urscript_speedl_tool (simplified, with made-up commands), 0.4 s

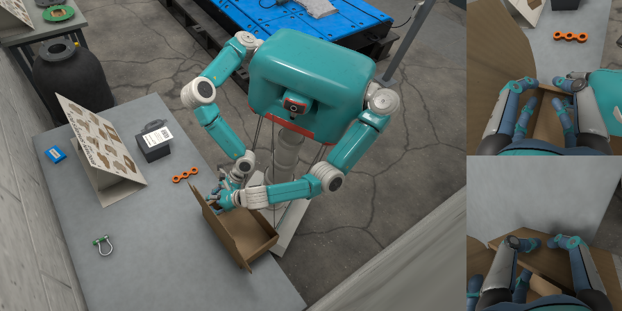R 0 1061 559, -40 86 -31, 91 36 -19, 13, tips 0 -15 120, 15 0 120, 0 11 118, -11 0 118. L -27 977 518, -65 70 30, 10 -31 94, 38, tips 0 26 125, 21 0 124, 0 -25 125, -27 0 123. Base. Camera 1953, 4 80 60, 100 -5 0

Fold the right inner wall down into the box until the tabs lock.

right: speedl(in_tool([0.000, 0.000, 0.000, 0.00, 0.00, 0.00]), a=5)
right: rq_move(255)
right: set_thumb([0.000, 0.000, 0.000])
right: set_index([0.000, 0.000, 0.000])
right: set_middle([0.000, 0.000, 0.000])
right: set_ring([0.000, 0.000, 0.000])
left: speedl(in_tool([-0.071, -0.040, -0.172, 0.09, 0.02, -0.15]), a=5)
left: rq_move(122)
left: set_thumb([0.000, 0.009, -0.001])
left: set_index([0.010, 0.000, -0.002])
left: set_middle([0.000, -0.005, -0.002])
left: set_ring([-0.005, 0.000, 0.002])
set_base([0.000, 0.000, 0.000])
